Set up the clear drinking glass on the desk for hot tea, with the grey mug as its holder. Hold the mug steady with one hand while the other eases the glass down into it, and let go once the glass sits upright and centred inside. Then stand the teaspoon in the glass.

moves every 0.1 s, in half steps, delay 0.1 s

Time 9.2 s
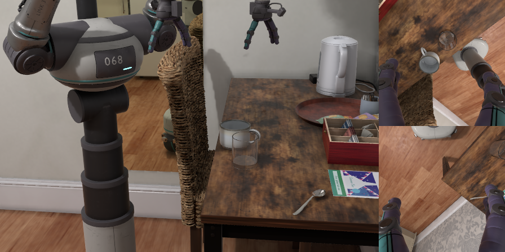C520 R488553532500600500580500560083t500450596i508549597m492549597e432509530 L545561569500600500420500440083t500550596i508451597m492451597e494503586

hold
R500504500 L500504500
R500514500e500514500 L500514500e500514500
R500526500e500530500 L500526500e498528501
R500538500e500540500 L500536500e498540501
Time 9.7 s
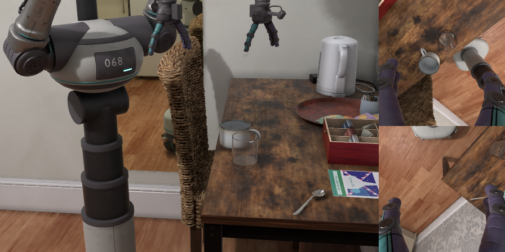C520 R488556532500600500580500560083t500450596i508549597m492549597e433510529 L545563569500600500420500440083t500550596i508451597m492451597e494504586

R500548500e500542500 L498546501e500542500
R498550501e500542500 L498552501e502542499
R498544501e499540498 L500546500e502542499
R500540500e500540500 L500540500e500540500
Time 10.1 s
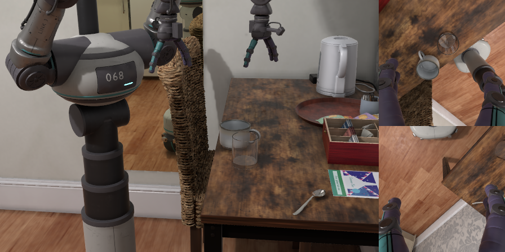C520 R488566532500600500580500560083t500450596i508549597m492549597e433519529 L545573569500600500420500440083t500550596i508451597m492451597e494513586

R500540500e500540500 L500538500e500540500
R500540500e500540500 L500540500e500540500
R500540500e500540500 L500540500e500540500
R500538500e500540500 L498538501e500540500
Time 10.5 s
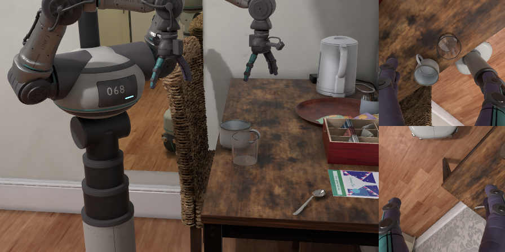C520 R488575532500600500580500560083t500450596i508549597m492549597e433527529 L545582569500600500420500440083t500550596i508451597m492451597e495522586

R498536501e500540500 L498536501e498540501
R498540501e500540500 L500540500e500540500
R500540500e500540500 L500540500e500540500
R500538500e500540500 L500538500e500540500
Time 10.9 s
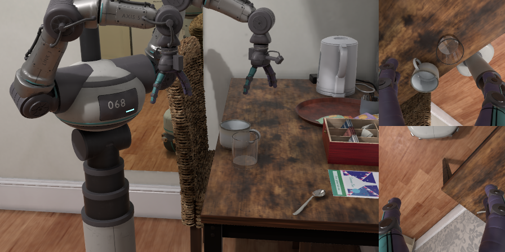C520 R488584532500600500580500560083t500450596i508549597m492549597e433536529 L545591569500600500420500440083t500550596i508451597m492451597e495530586

R500532500e498540501 L500532500e498540501
R500520500e498532501 L500520500e497532502
hold
hold
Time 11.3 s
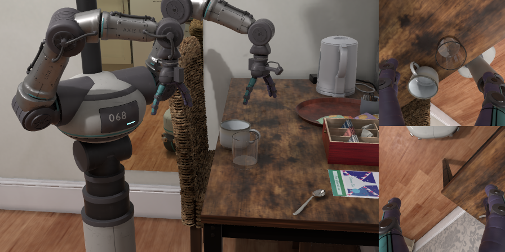C520 R488590532500600500580500560083t500450596i508549597m492549597e433545529 L545597569500600500420500440083t500550596i508451597m492451597e494539586

hold
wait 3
Lt500505497i500495497m500495497
Lt500514492i500486492m500486492
Lt500520486i500480486m500480486
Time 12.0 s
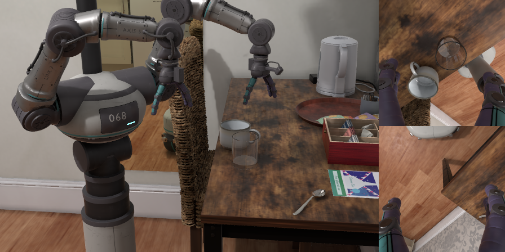C520 R488589532500600500580500560083t500450596i508549597m492549597e433545529 L545597569500600500420500440083t500551596i508450596m492450596e494539586

Lt500518485i500481485m500481485
Li500487489m500487489
hold
hold
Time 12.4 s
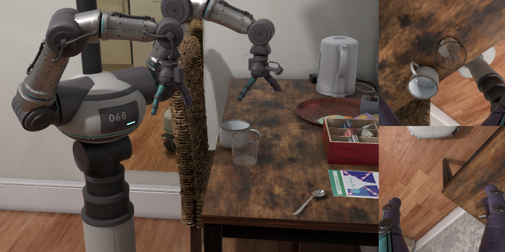C520 R488589532500600500580500560083t500450596i508549597m492549597e433545529 L545597569500600500420500440083t500571581i508431584m492431584e494539586

hold
L492510516500492500500
L482522537500484500500e481496501
L475534558500476500500e473496490
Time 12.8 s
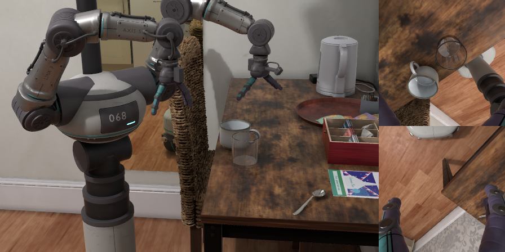C520 R488589532500600500580500560083t500450596i508549597m492549597e433545529 L544598570500600500421500439083t500573579i508427579m492427579e494538587

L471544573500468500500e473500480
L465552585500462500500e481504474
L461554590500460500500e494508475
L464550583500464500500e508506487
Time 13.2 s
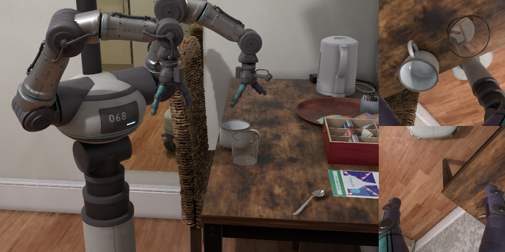C520 R488589532500600500580500560083t500450596i508549597m492549597e433545530 L538607585500600500437500422083t500573579i508427579m492427579e489538583

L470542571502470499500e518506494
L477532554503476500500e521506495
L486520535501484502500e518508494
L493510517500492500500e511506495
